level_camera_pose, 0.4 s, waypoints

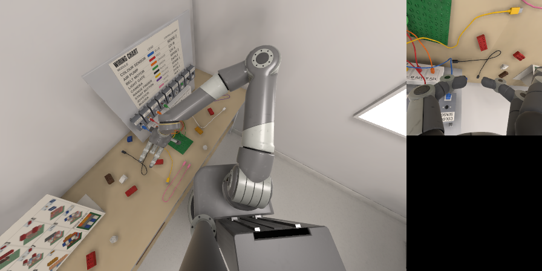R -270 722 326, -46 89 2, -29 -13 -95, 28, tips 0 -27 158, 30 125 157, 0 25 160, -30 123 159. Base. Head -4 62. Camera 924, 0 88 47, 100 0 0
R433680332454589502471487405028t500500500i500500500m500500500r500500500 B500500500 E500500

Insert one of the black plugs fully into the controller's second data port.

R411683317456590499478488403028t500501501i500501500r500502498 E501500
